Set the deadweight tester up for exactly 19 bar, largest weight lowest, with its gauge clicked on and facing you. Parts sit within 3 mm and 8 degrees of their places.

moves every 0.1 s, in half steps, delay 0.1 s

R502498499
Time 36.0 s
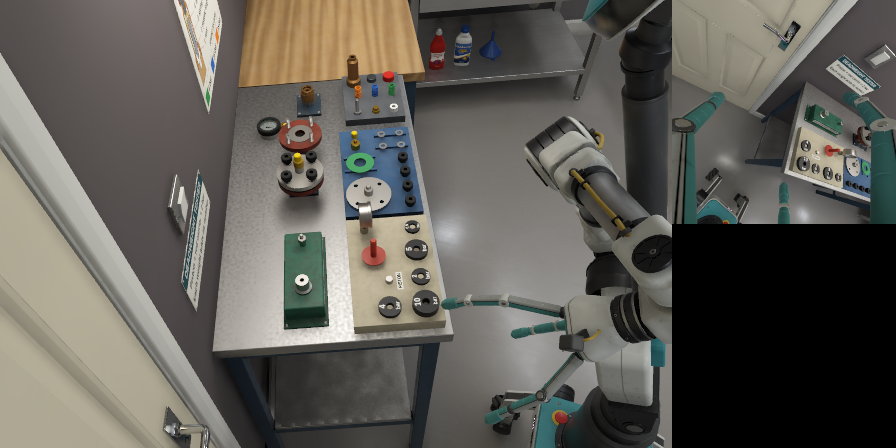C550 R546694347431571517508484598175t500404700i583548700m417548700e586666419

R503496498
R505490497e504492502
R507480496501500502500e511480502
R507470496e516468502
R507460496e517460503
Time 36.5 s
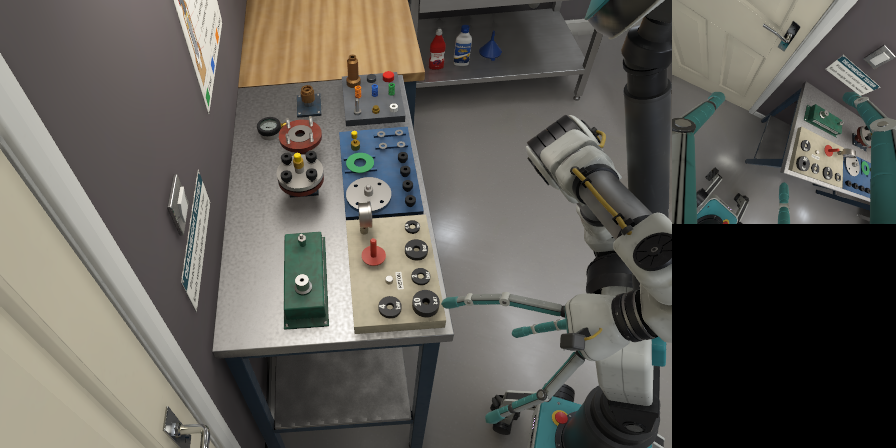C550 R546692347431571517508484598175t500404700i583548700m417548700e587664419

R505452497e519454504
R505444497e522448504
R505436497e524444503
R503432498e526442502
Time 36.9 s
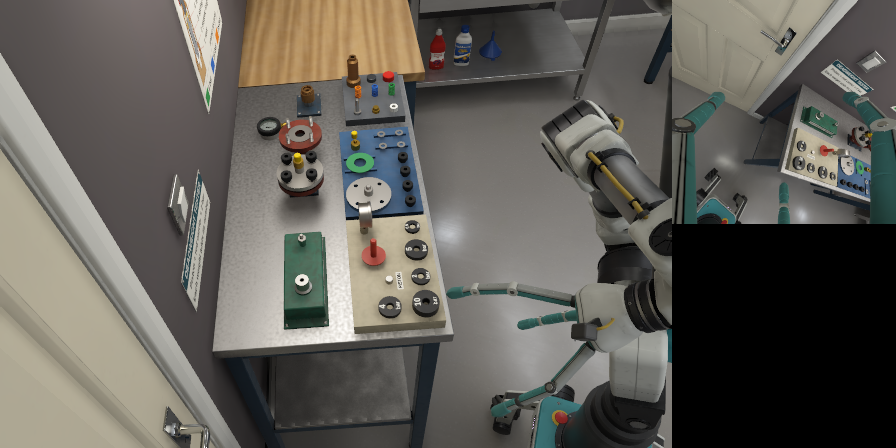C550 R547684346431570517508484598175t500404700i583548700m417548700e591656419

R501438497e521446503
R501444497e518448502
R501448497501500502500e517450503
R502446499e517450503
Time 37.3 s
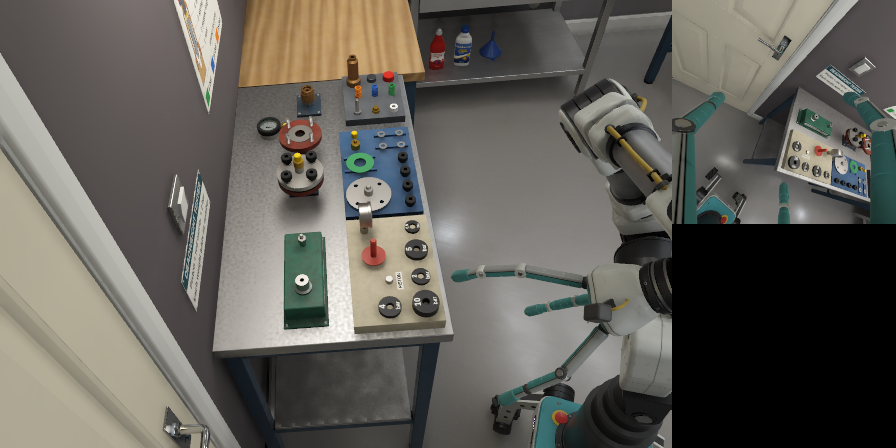C550 R547674346431570517508484598175t500404700i583548700m417548700e596647419

R502448499e514450503
R501448497e514450503
R501450497e512450504
R501446497e514448503
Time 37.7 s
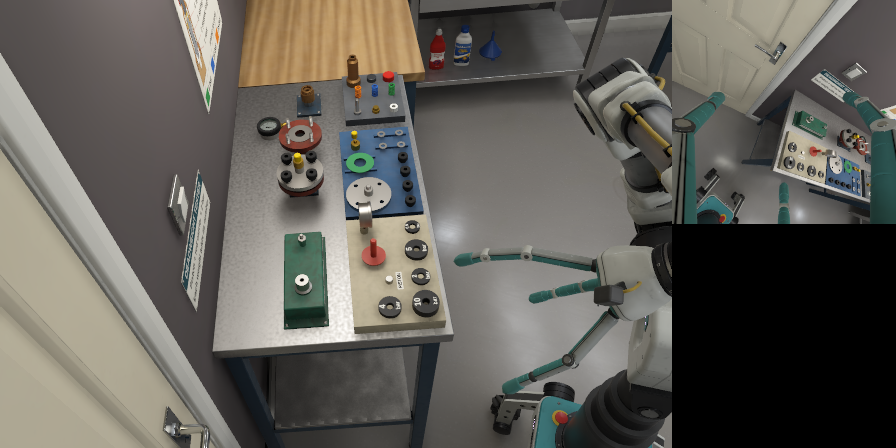C550 R547665346431570518508483598175t500404700i583548700m417548700e599638419

R501442497e514448503
R499444498e512448504
R499444498e511448502
R499448498e509448503
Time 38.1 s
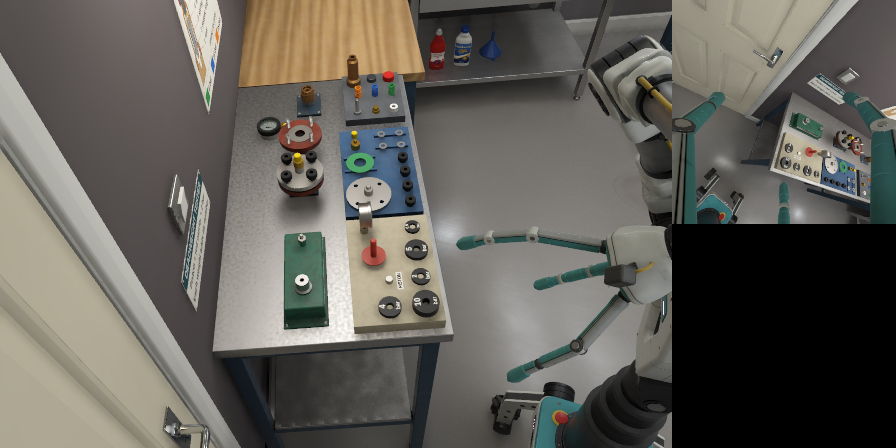C550 R547655346431570518508483598175t500404700i583548700m417548700e602628419

R499444498e509448503
R501446497e509448503
R501446497499500498500e509448503
R501446497e508448502
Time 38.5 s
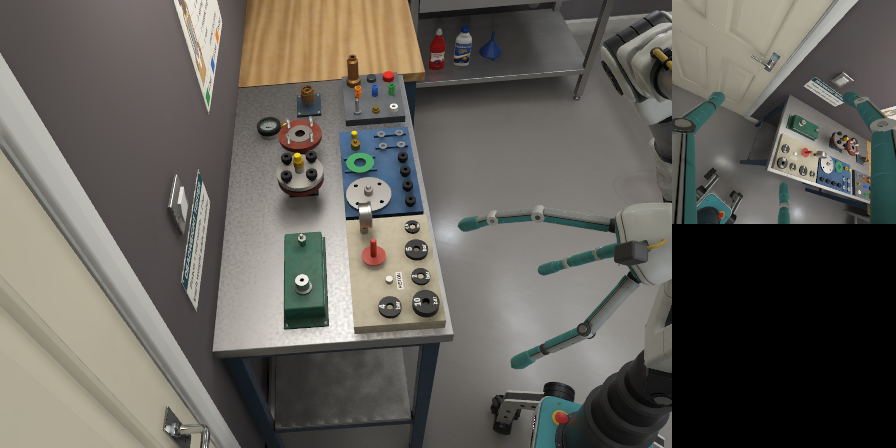C550 R547646347431570518508483598175t500404700i583548700m417548700e604619419

R499448498e507448503
R499448498e507448503
R499448498e506448501
R501444497e506448501
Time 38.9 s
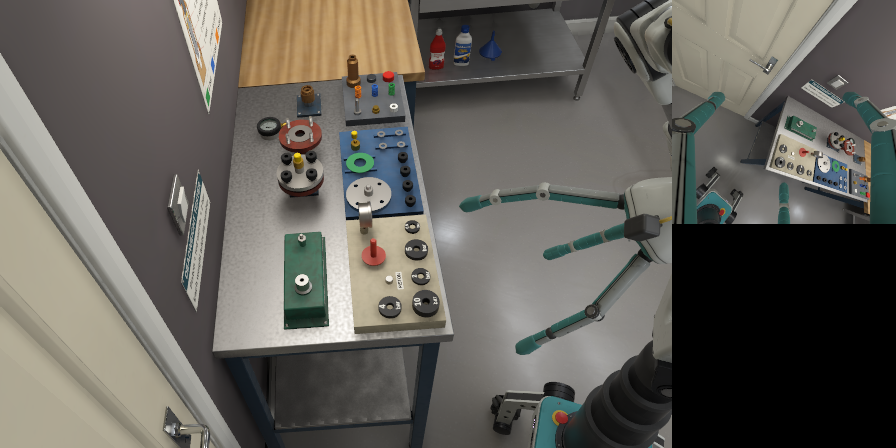C550 R546637347431570517508484598175t500404700i583548700m417548700e605610419

R501446497e504448502
R501446497e504448502
R501448497e504448502
R501446497e504448502
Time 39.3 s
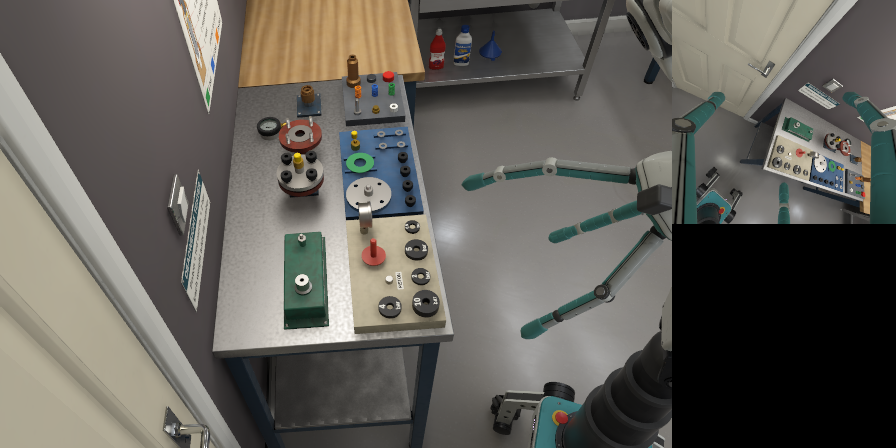C550 R546628347431570517508484598175t500404700i583548700m417548700e606601419

R502446499e501448502
R502446499e501448502
R499450498e499448503
R499456498e498448504
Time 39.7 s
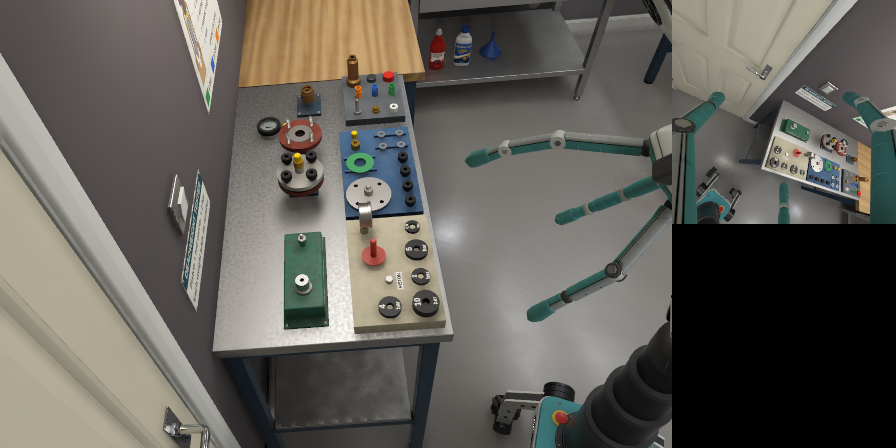C550 R546619347431570517508484598175t500404700i583548700m417548700e607592419

R501464497e498458504
R502474496e499470503
Re501484502
R502492496
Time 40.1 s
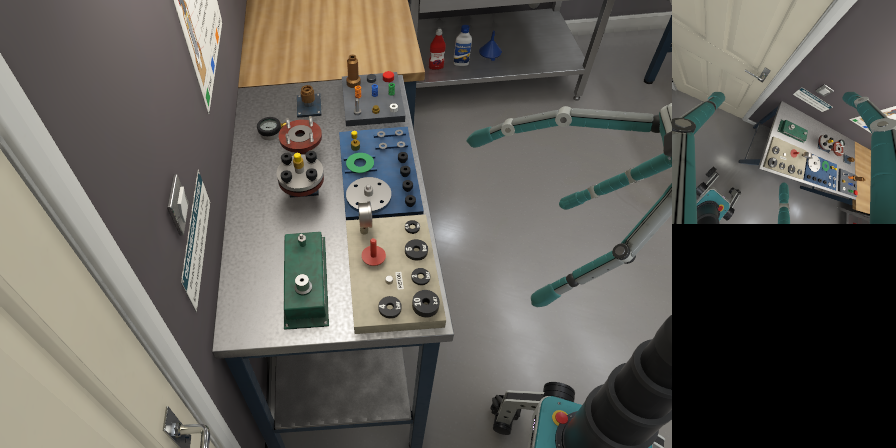C550 R546613347431570517508484598175t500404700i583548700m417548700e606584420

hold
hold
B500499501
B503493510
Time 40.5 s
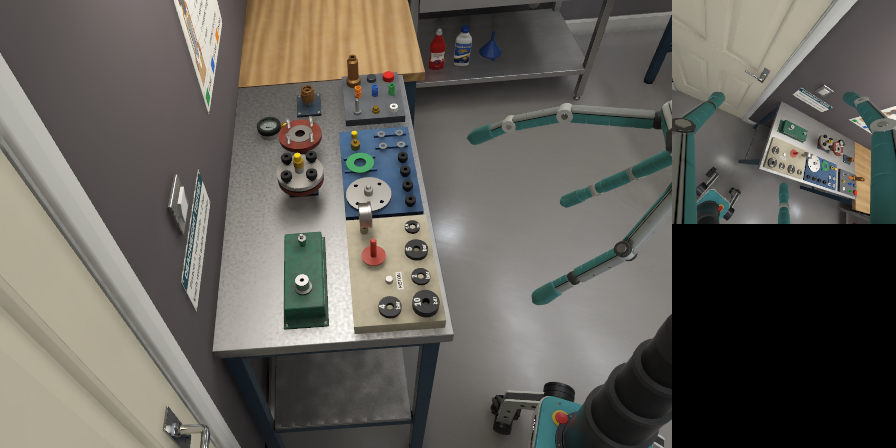C550 R545612347431570517508484598175t500404700i583548700m417548700e607584420

B509482526
B515470542
B519461554
R507494524497500499500 B522455563
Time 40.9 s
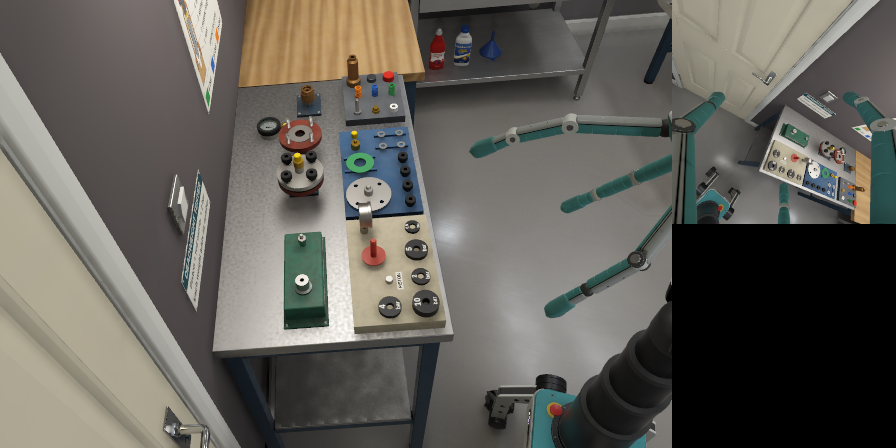C550 R546613345430570512499483599175t500404700i583548700m417548700e603583425

B524452567
B524454565
R500500493 B521460559
B517468549
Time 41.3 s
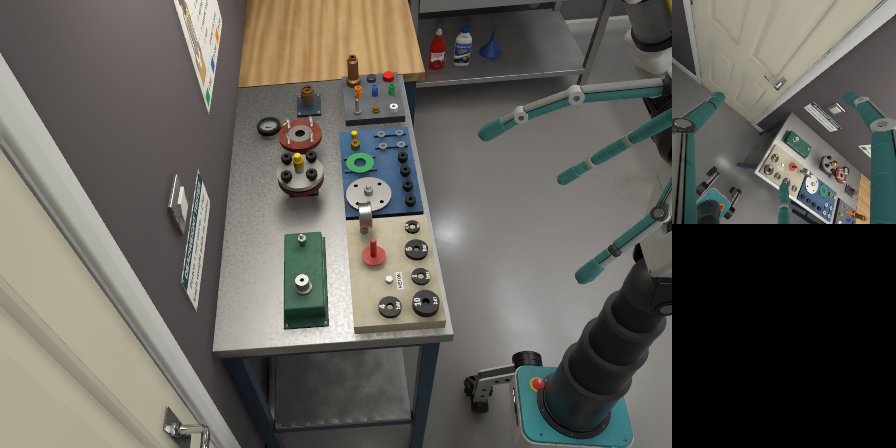C550 R551612353429571497480485597175t500404700i583548700m417548700e590583438

B512478535
B507489518
hold
hold
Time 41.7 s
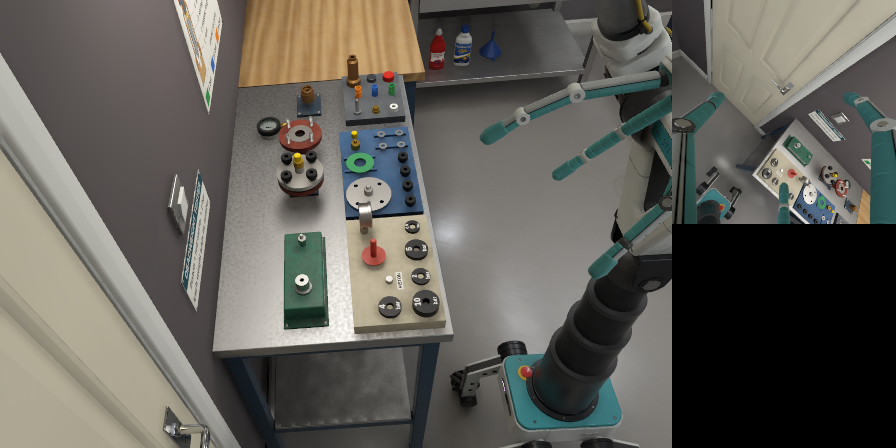C550 R552612352430571490471484594175t500404700i583548700m417548700e583584439

hold
hold
hold
hold
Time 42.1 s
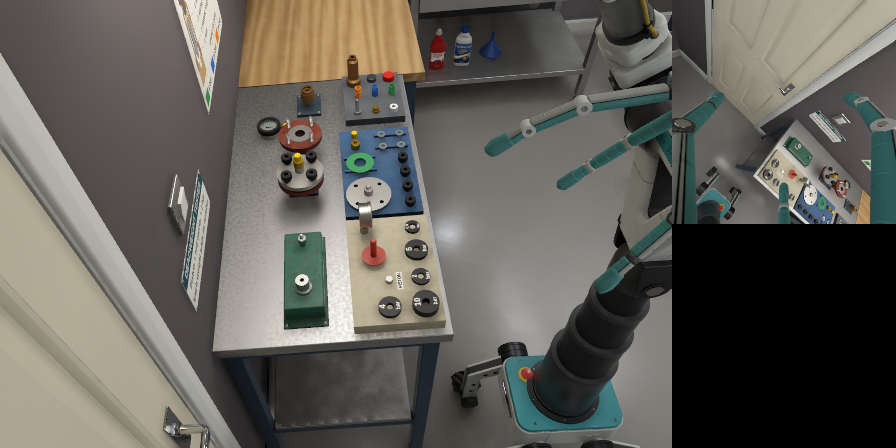C550 R552612349430571491471484594175t500404700i583548700m417548700e582584439

hold
hold
hold
hold
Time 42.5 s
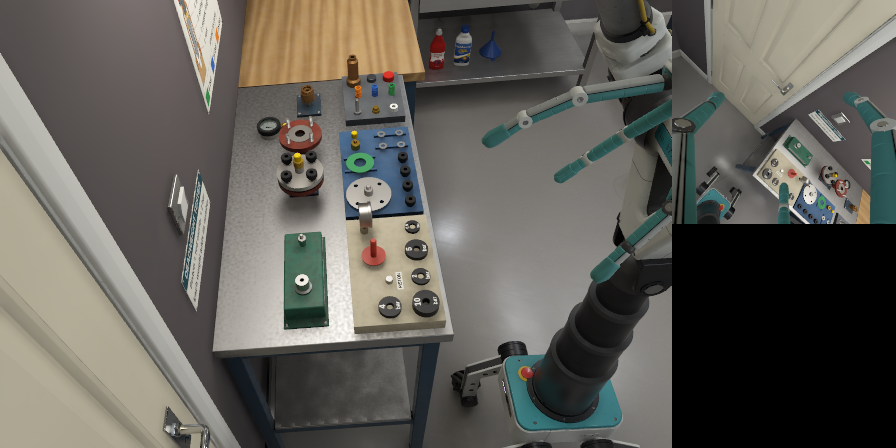C550 R552612352430571491471484594175t500404700i583548700m417548700e582584441

R496522512505492497500t500503500i497499500m503499500e491498530
R488546529507484493500t500509500i492496500m508496500e474504555
R477574552511474488500t500512500i490494500m510494500
R469592566514466486500t500511500i491494500m509494500
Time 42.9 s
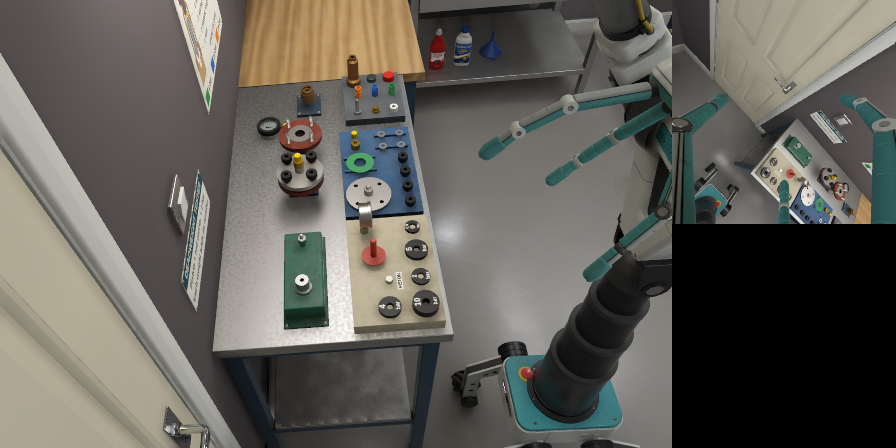C550 R551617354432572489466482592165t500411700i577545700m423545700e581583445

R465602574518462483500t500511500i491494500m509494500
R466606575519462485500t500511500i491495500m509495500
R469608573521462484500t500511500i490495500m509495500
R470608570519460485500t500511500i490495500m510495500
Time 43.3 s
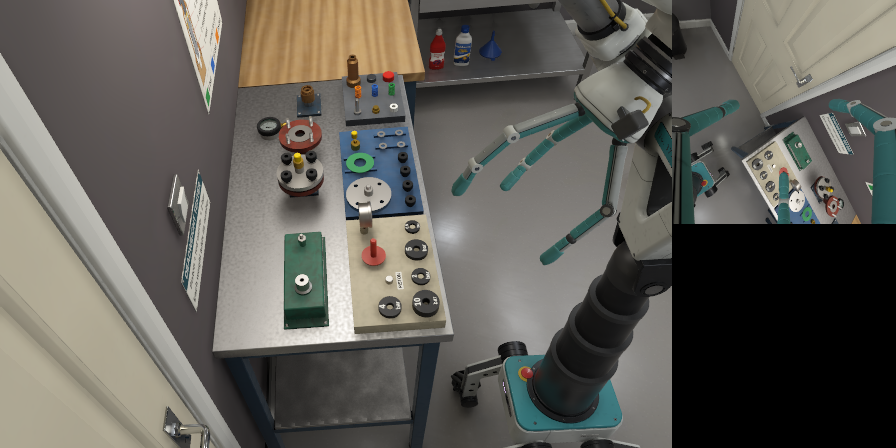C550 R545635366442579482445477580135t500426700i565537700m435537700e567592461

R467608570520460487500t500511500i490494500m510495500
R467610570520460487500t500511500i491494500m510494500
R467610570521460488500t500511500i490494500m510494500
R469608569521460488500t500510500i491495500m509494500
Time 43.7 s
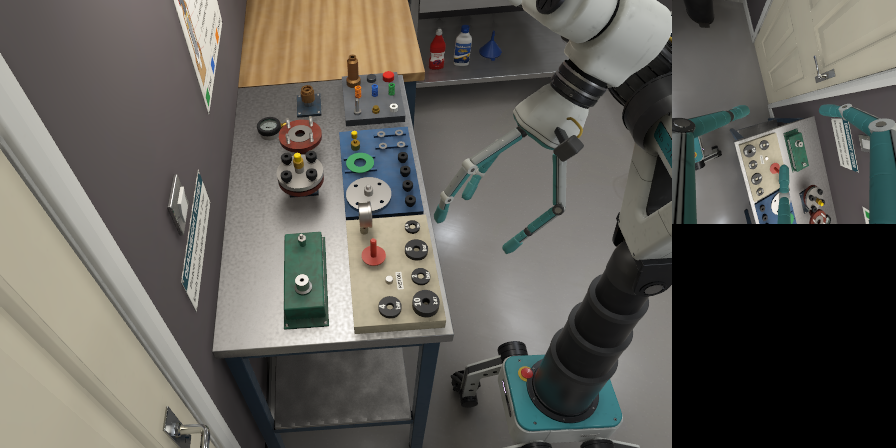C550 R540654378453586479426474562106t500441700i552530700m448530700e556606476

R468608567519460489500t500512499i484491499m515491499e473586583
R468608567521460491500t500501500i499500500m501499500
R469610569521460491500t500499500i501501500m499501500
R469610569522460493500
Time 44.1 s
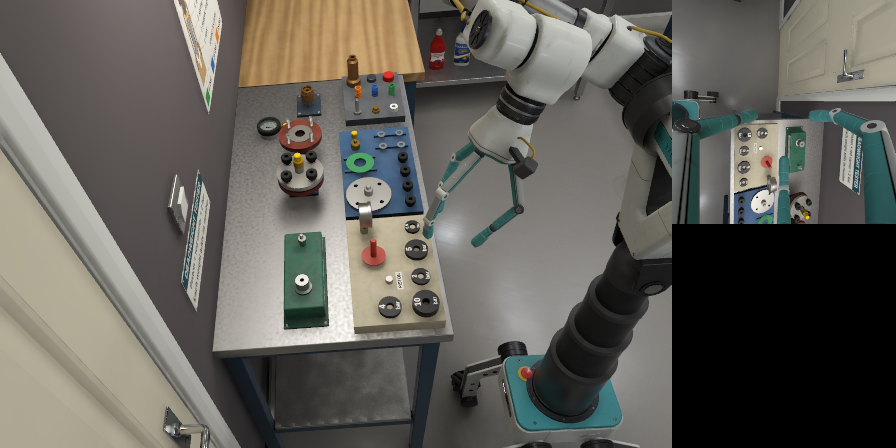C550 R534674391463591479412473539085t500450700i542524700m458524700e550621490

R469610569520460494500e493594569
R468610567520458494500e497596564
R468610567521458496500e504586564
R468610567521460496500
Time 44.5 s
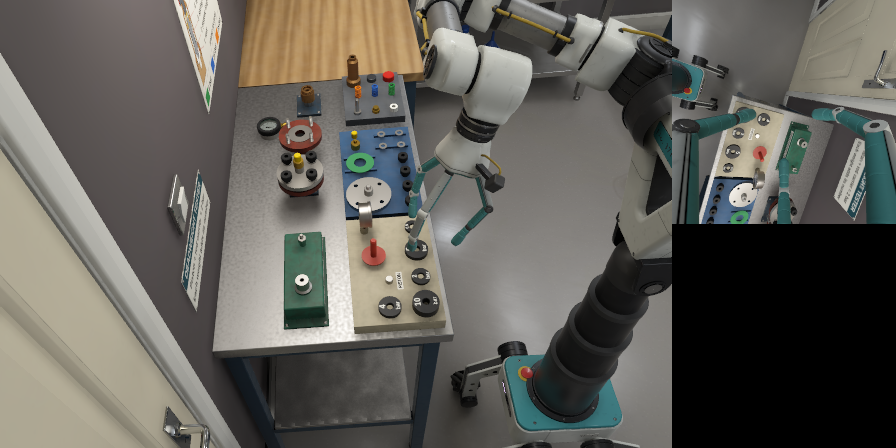C550 R529693403471594482405473513088t500450700i543525700m456525700e548636502

R469608566522460497500
R469610566522460497500
R469610566522460497500
R471610565523460499500
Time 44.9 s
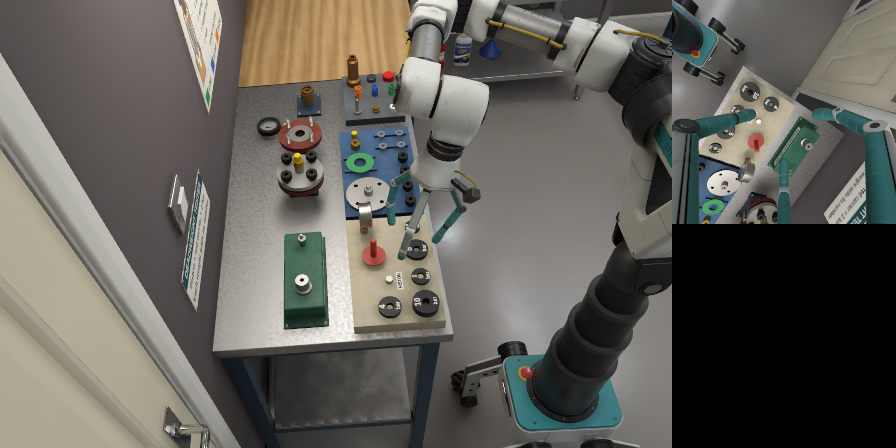C550 R523713415477597488404475487088t500450700i543525700m456525700e550648510

R471608565523462499500
R473604561522464500500
R478586550519470499500
R484566537514478500500
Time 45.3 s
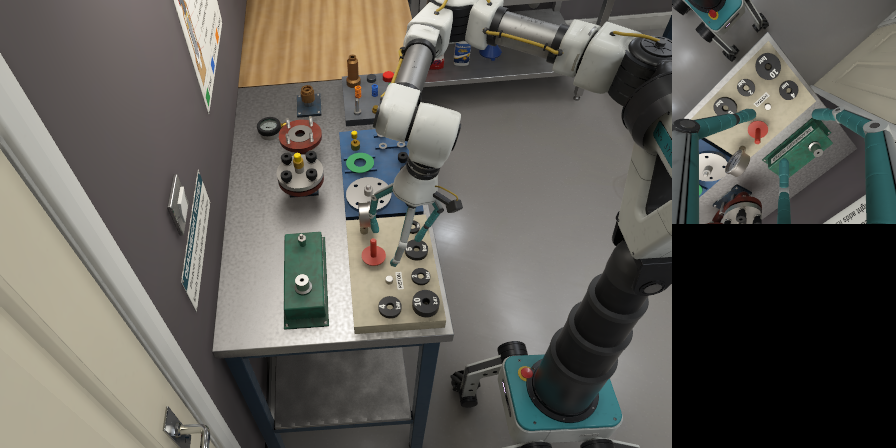C550 R518731427479598496410479463088t500450700i543525700m456525700e552657516

R493538522
R498516508506494501500
hold
hold
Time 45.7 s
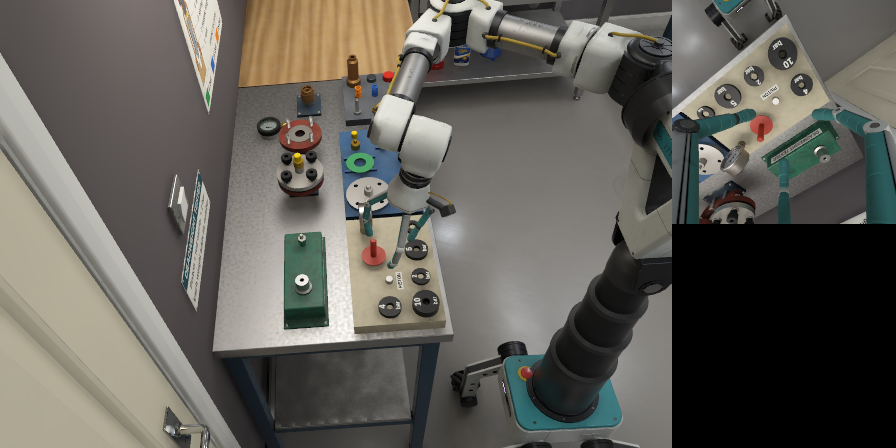C550 R516738431480598499413482455088t500450700i543525700m456525700e553661517

hold
hold
hold
R503496498
R504496495
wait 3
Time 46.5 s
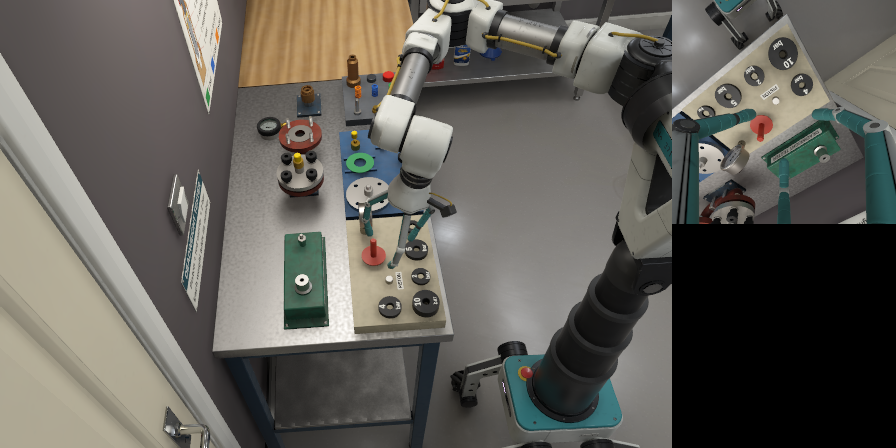C550 R516738431479598500413481455088t500450700i543525700m456525700e553660517

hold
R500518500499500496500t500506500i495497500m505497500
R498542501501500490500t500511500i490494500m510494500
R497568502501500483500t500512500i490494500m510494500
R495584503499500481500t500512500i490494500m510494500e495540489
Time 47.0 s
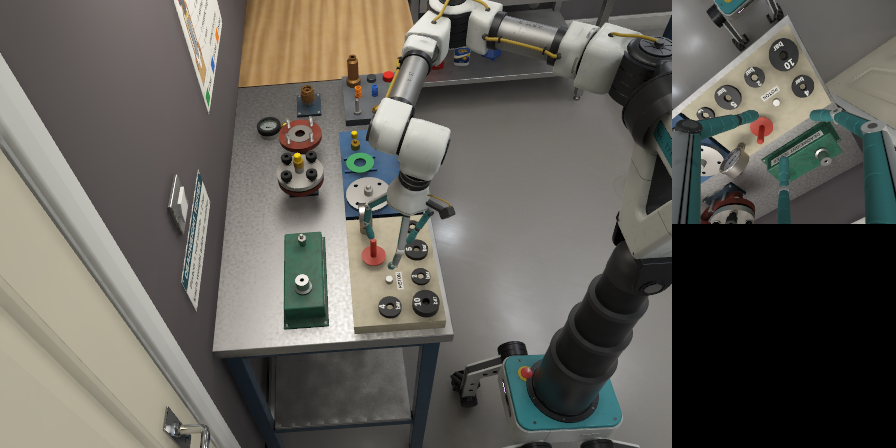C550 R516741431482598500412484455076t500456700i539523700m461522700e553662516

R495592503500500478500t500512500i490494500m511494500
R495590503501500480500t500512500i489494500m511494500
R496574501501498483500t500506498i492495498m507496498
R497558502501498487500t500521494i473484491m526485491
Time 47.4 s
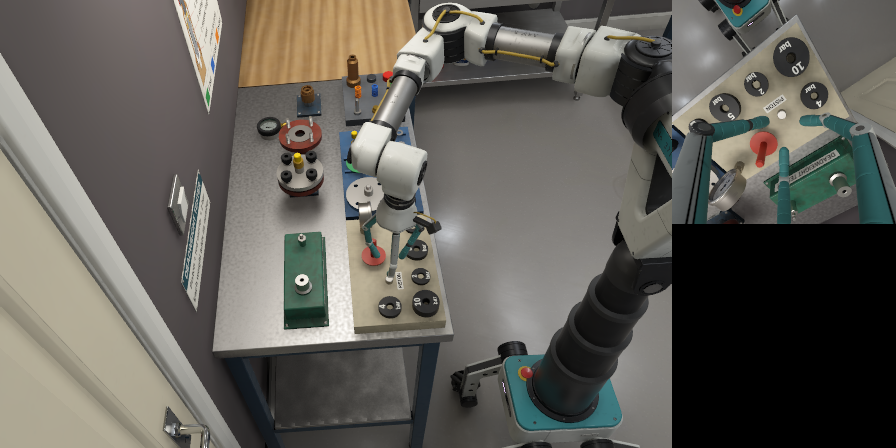C550 R516756432494600500411495455044t500472700i525515700m475515700e551669514

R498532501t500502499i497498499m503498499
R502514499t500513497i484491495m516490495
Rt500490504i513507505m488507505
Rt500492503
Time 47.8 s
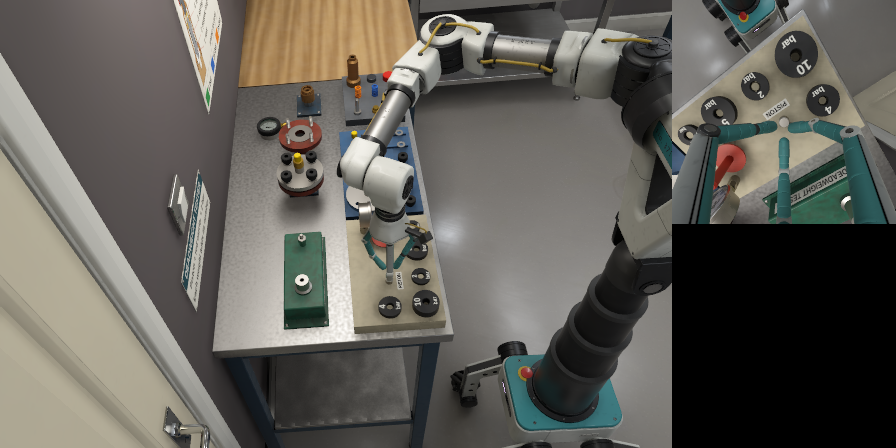C550 R516764433500600500411500454015t500484696i511506696m489506696e550673512

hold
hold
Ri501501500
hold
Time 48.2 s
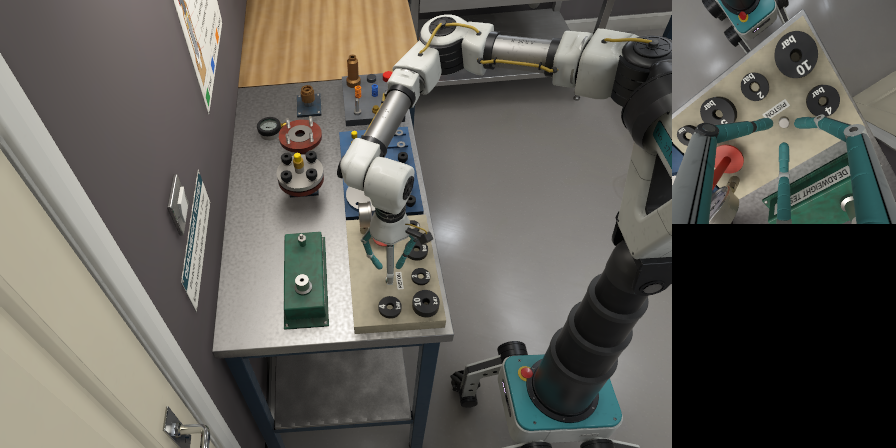C550 R516764432500600500411500454035t500476699i521512700m479512700e550673512

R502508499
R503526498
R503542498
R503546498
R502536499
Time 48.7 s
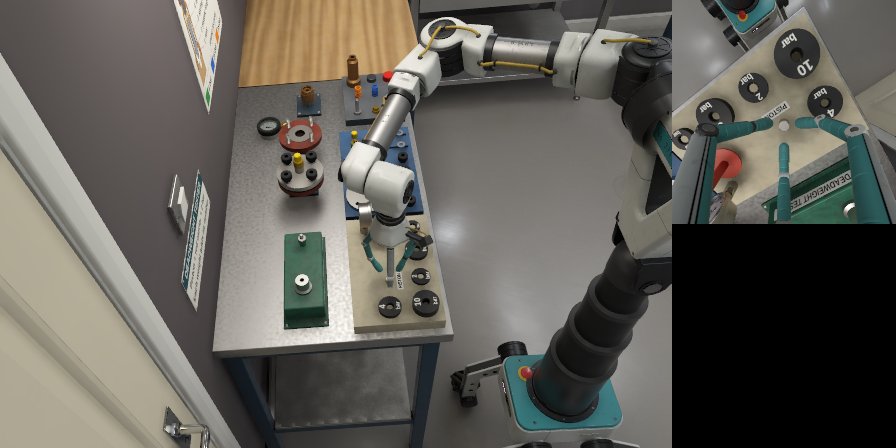C550 R516768432500600500411500454035t500476699i521512700m479512700e550675511

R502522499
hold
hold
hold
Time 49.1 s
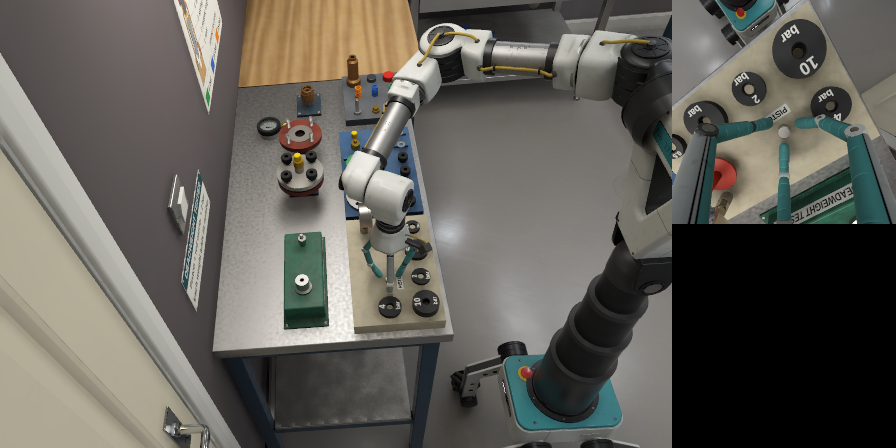C550 R516773432500600500411500454035t500476699i521512700m479512700e551678511

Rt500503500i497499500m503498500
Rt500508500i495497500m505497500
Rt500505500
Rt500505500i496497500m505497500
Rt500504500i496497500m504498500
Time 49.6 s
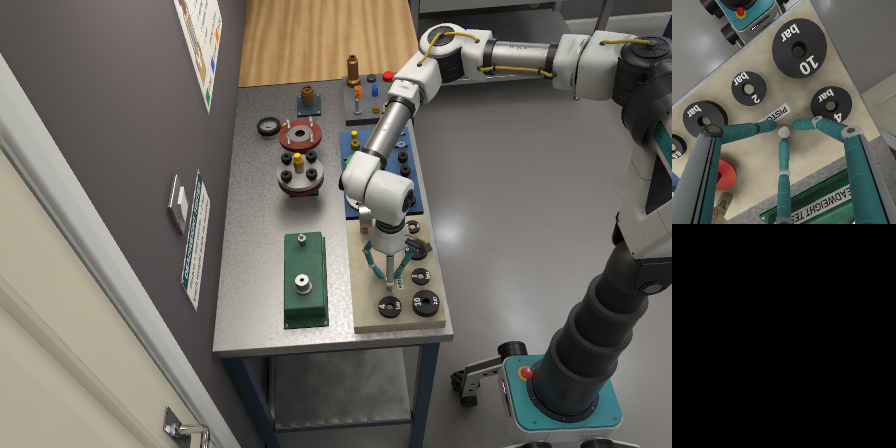C550 R516773433500600500411500454024t500482699i517510700m484510700e551678511

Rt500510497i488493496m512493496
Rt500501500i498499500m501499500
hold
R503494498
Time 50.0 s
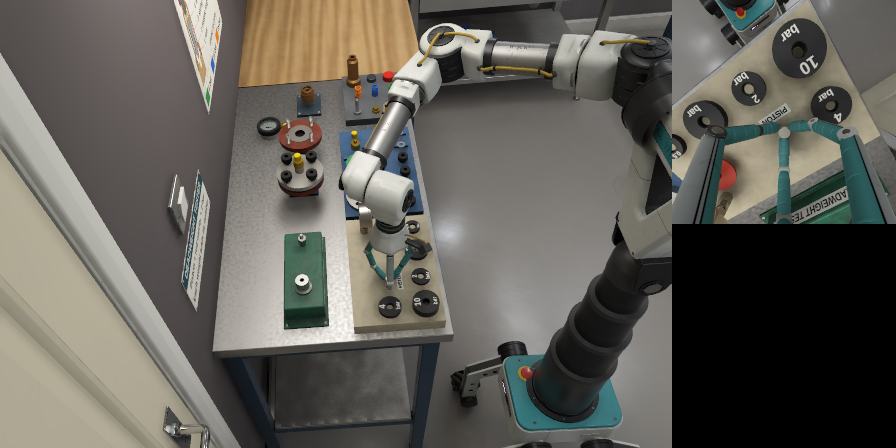C550 R516773433500600500411500454015t500486699i512507699m488507699e551678511

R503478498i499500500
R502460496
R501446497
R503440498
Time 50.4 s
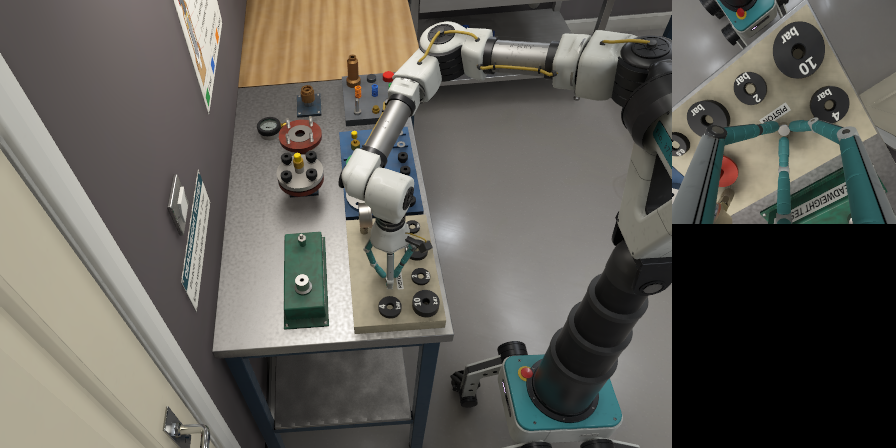C550 R516770433500600500411500454016t500485699i513507700m487507700e551677511

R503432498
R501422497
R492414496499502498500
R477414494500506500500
